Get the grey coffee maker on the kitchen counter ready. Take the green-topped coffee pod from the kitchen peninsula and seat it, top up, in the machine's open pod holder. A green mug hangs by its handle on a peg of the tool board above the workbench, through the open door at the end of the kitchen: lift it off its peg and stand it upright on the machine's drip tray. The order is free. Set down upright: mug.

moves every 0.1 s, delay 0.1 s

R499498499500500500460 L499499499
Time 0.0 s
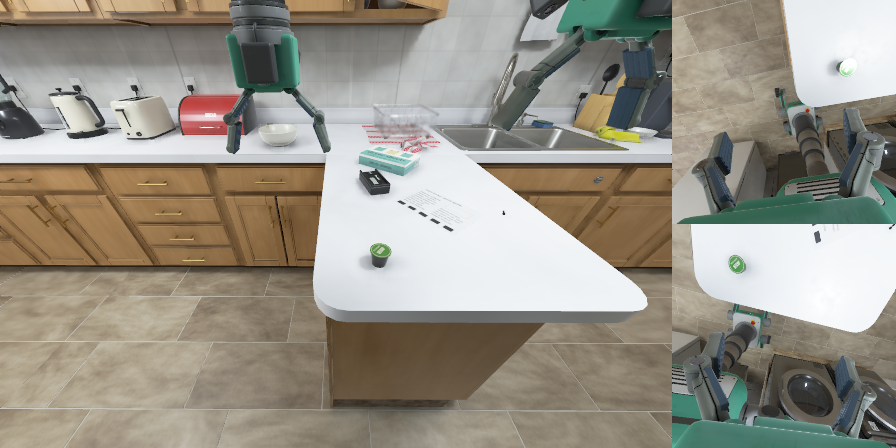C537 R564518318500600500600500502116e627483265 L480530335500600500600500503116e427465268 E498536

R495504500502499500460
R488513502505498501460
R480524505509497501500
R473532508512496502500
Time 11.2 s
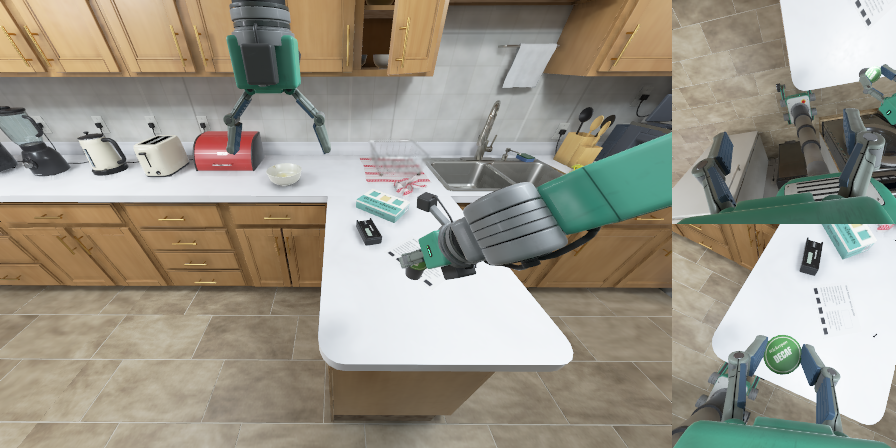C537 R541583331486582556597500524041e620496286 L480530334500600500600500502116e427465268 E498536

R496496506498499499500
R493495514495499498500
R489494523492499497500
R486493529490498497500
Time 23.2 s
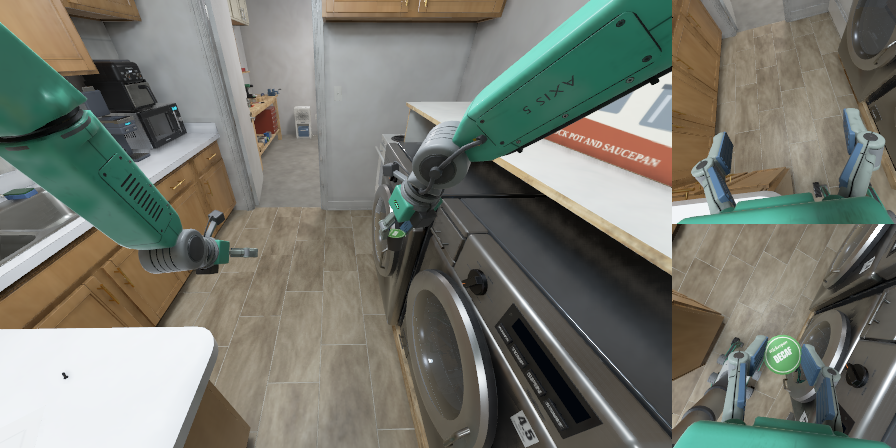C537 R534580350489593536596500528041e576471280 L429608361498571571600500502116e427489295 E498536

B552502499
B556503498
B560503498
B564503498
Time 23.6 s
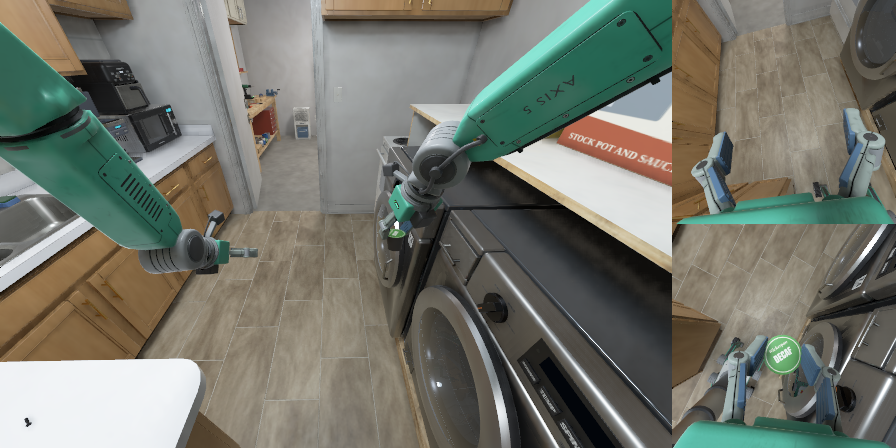C537 R534580350489593536596500528041e576471280 L429608360498571571600500502116e427489294 E498536

B567503498
B570503498
B572503498
B574503498
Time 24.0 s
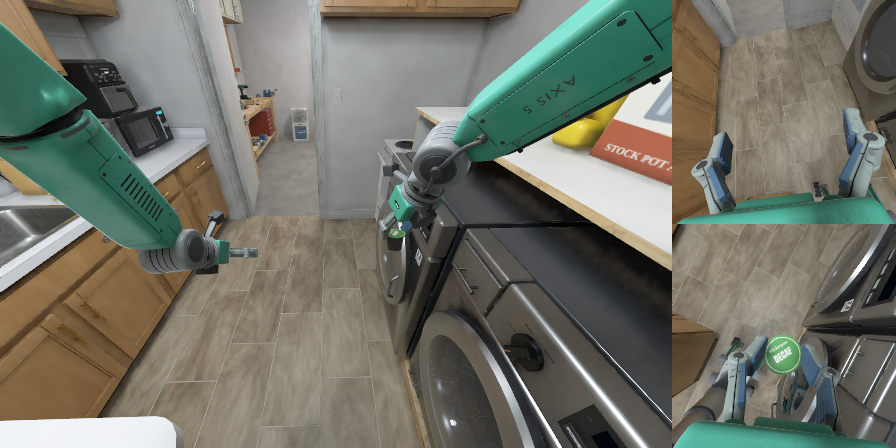C537 R534580349489593536596500528041e576471280 L429608360498571570600500502116e427489294 E498536

B575503498
B576503498
B577504498
B578504498
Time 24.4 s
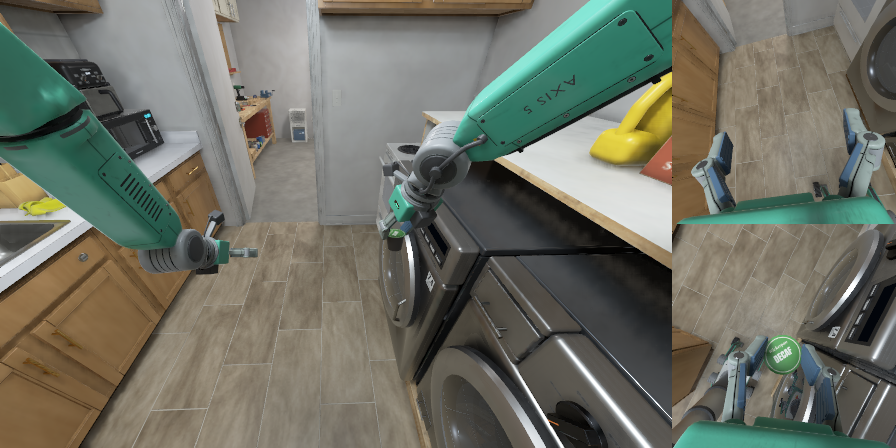C537 R534580349489593536596500528041e576470279 L429608360498571570600500502116e427489294 E498536

B577503498
B575503498
B574503498
B573503498
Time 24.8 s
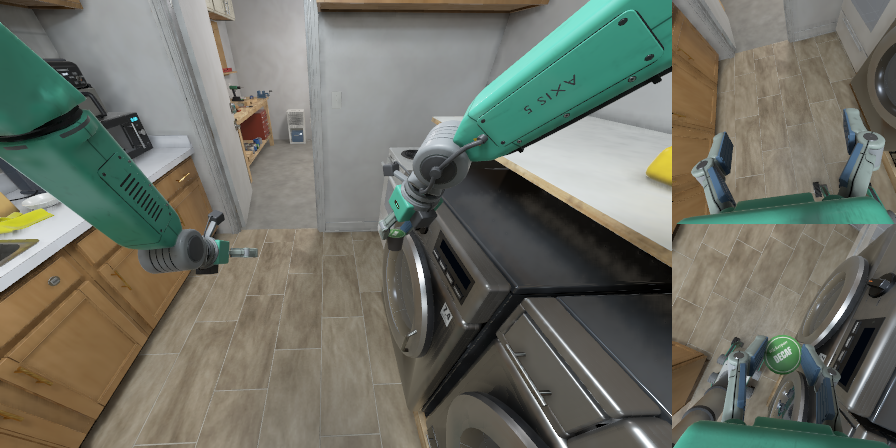C537 R534580349489593536596500528041e576470279 L429608360498571570600500502116e427489293 E498536

B571503498
B568503498
B564503498
B560503498
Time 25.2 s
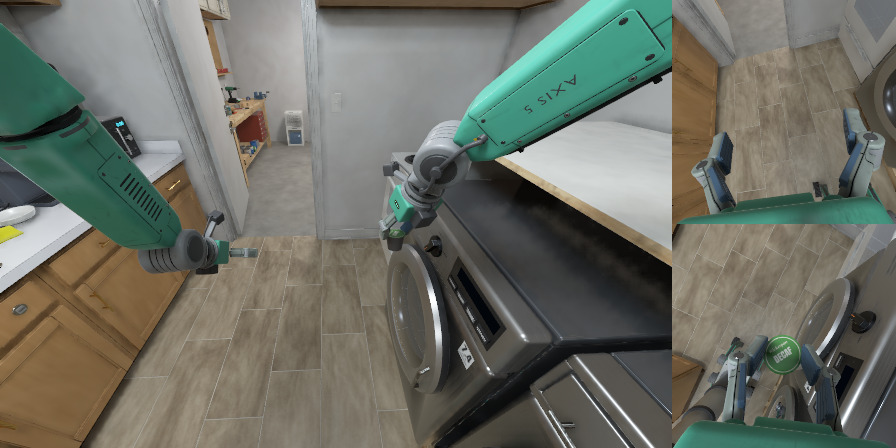C537 R534580349489593536596500528041e576470279 L429608360498571570600500502116e427488293 E498536

B557503498
B553502499
B548502499
B543502499
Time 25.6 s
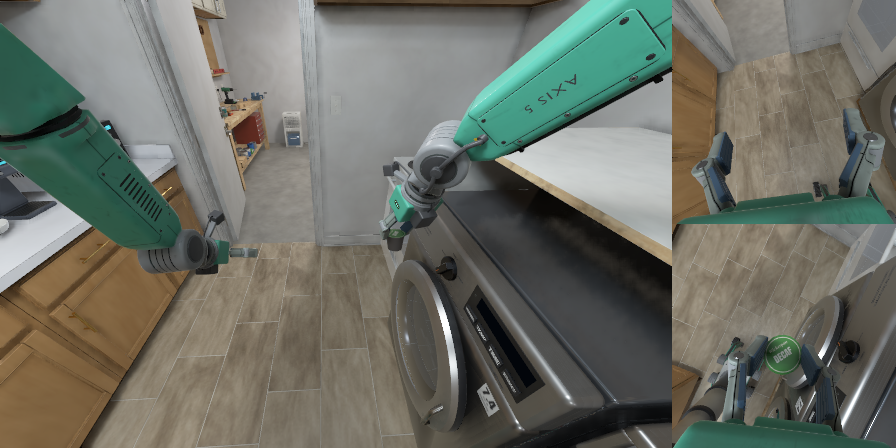C537 R534580349489593536596500528041e576470279 L429608360498571570600500502116e427488294 E498536

B538502499
B532501499
B526501499
B521501499
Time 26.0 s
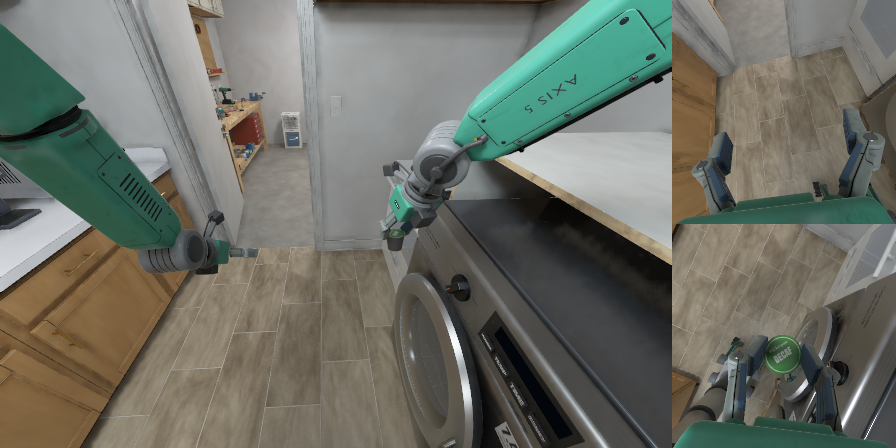C537 R534580349489593536596500528041e576470280 L429608360498571570600500502116e427488294 E498536

B516501500
B510500500
hold
B502501500
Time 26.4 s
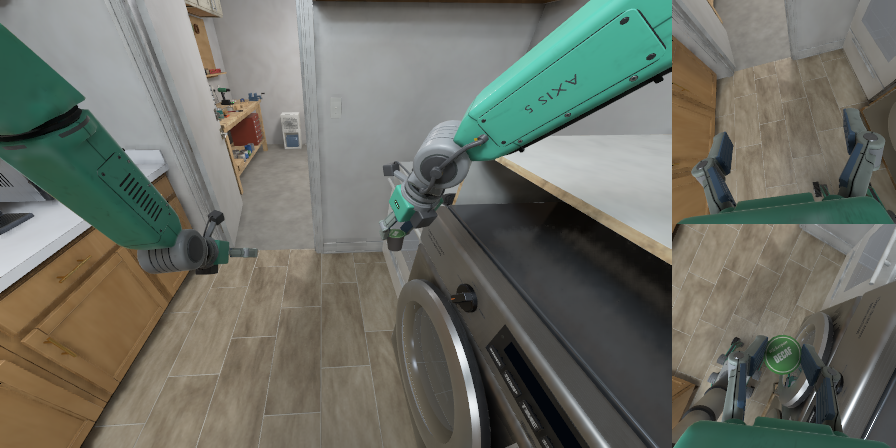C537 R534580349489593536596500528041e576470279 L429608360498571570600500502116e427488293 E498536

B505504500
B510506500
B515509500
B519511500
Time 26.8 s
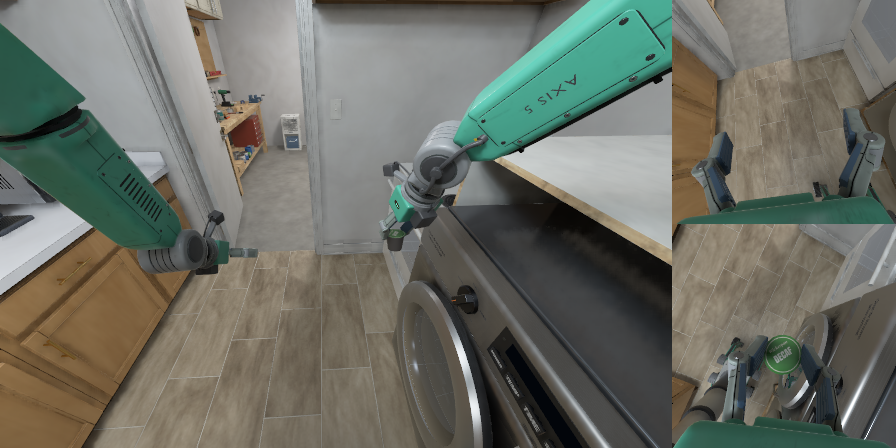C537 R534580349489592537596500528041e575470280 L429607360498571571600500502116e426489295 E498536

B523514500
B528516500
B532518500
B535520500
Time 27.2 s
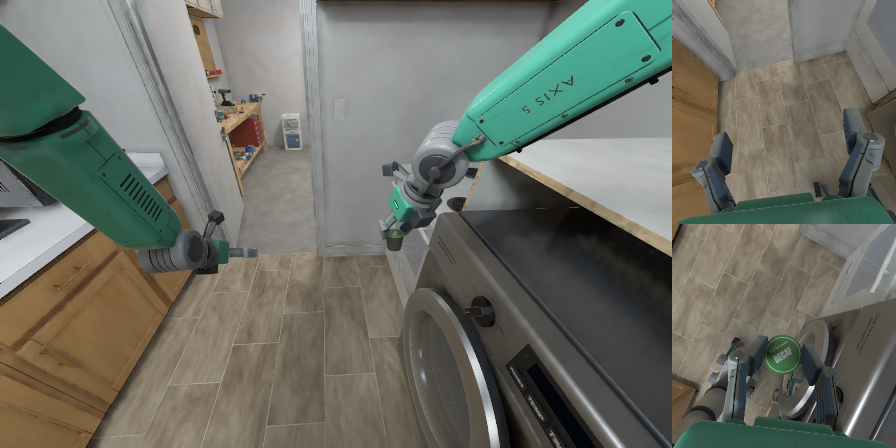C537 R534580350489593536596500528041e575471280 L429607360498571570600500502116e426489294 E498536

B538522499
B542524499
B546526500
B549528500
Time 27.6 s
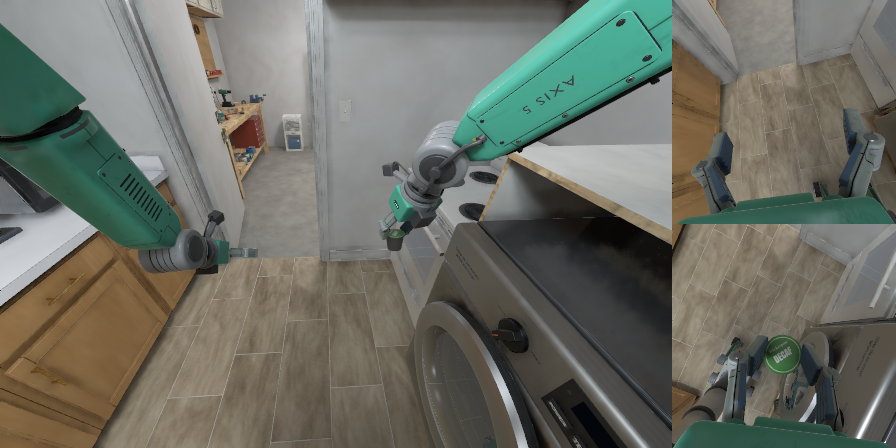C537 R534580349489593536596500528041e575471280 L429608360498571570600500502116e426489294 E498536

B552530500
B554531500
B557533500
B559534500
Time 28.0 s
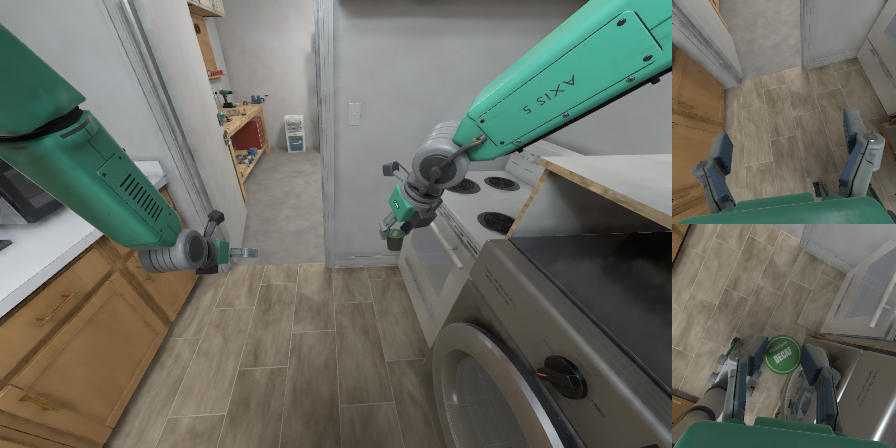C537 R534580349489593536596500528041e575471280 L429608360498571570600500502116e426489294 E498536

B561535500
B563536500
B565537500
B566538500
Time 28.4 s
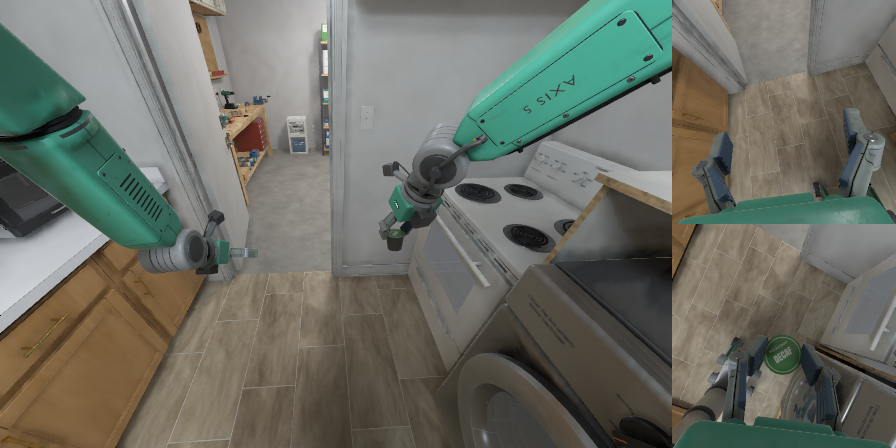C537 R534580349489593536596500528041e575470280 L429607360498571570600500502116e426489294 E498536

B566538500
B567539499
B568539499
B568539500
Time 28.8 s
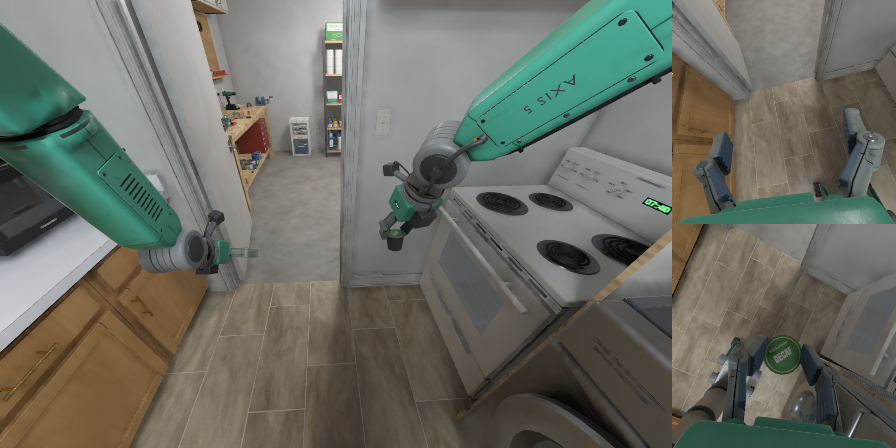C537 R534580349489593536596500528041e576470279 L429608360498571570600500502116e427489294 E498536

B568539500
B567539500
B566538500
B566537500
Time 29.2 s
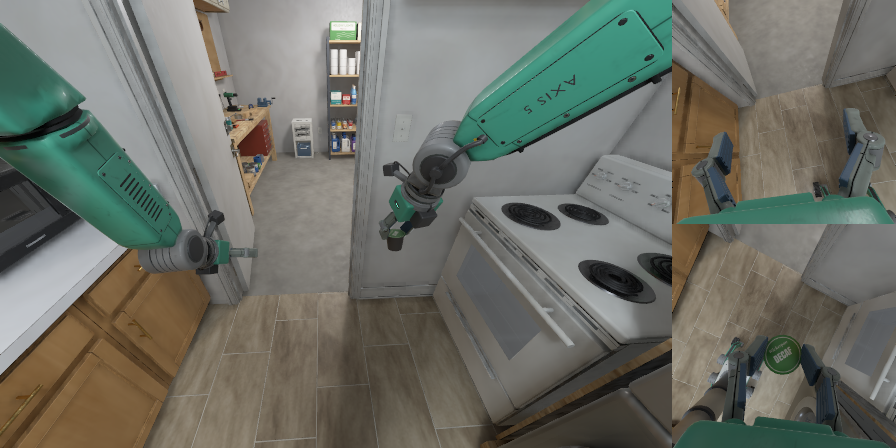C537 R534580349489593536596500528041e576470279 L429608360498571570600500502116e427489294 E498536

B565537500
B563537500
B561536500
B559534500
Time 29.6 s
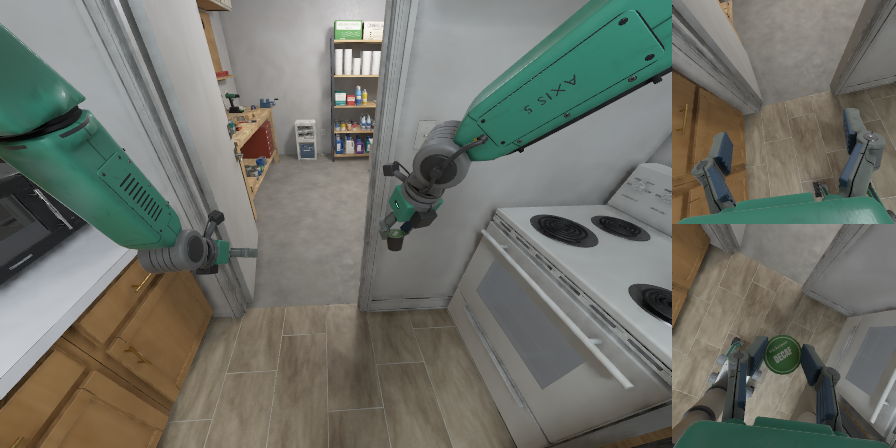C537 R534580349489593536596500528041e576470279 L429608360498571570600500502116e427489294 E498536

B557532499
B554531499
B551530500
B549528500
